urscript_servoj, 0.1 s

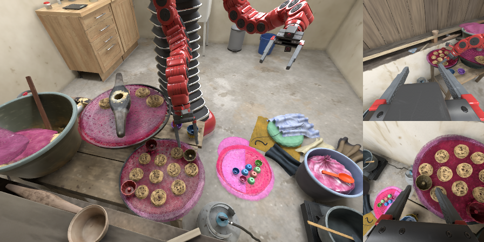R joints 43 6 -15 20 164 23 -14, 627 -380 763, 51 -14 -85, -41 -91 -10, 65. L joints 2 12 7 23 74 -29 -51, 664 -30 1045, 35 -85 -40, -93 -37 -4, 80. Torso joints 736. Camera 965 -598 1353, -58 33 -74, 52 85 -3
servoj([0.7471, 0.1017, -0.2622, 0.3528, 2.8586, 0.4082, -0.2377]) # right
rq_move(47) # right
servoj([0.0297, 0.2017, 0.1291, 0.3989, 1.2901, -0.5108, -0.8948]) # left
rq_move(0) # left
set_torso([0.736])

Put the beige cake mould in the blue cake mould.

servoj([0.8833, 0.1632, -0.2946, 0.2889, 2.8801, 0.4516, -0.2740]) # right
servoj([0.0294, 0.2012, 0.1287, 0.3989, 1.2904, -0.5108, -0.8964]) # left
